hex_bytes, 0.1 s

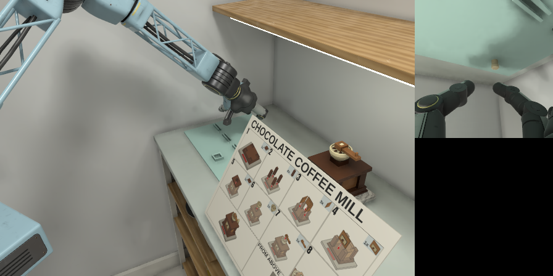R 124 554 1051, 42 73 54, -75 -5 66, 32, tips 0 -29 176, 30 125 157, 0 26 178, -30 125 157. Base. Camera 1438, -4 52 85, 100 8 0

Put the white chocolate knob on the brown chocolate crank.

8058758537E18147D5CA5800800800800800800800800800800800800800800800
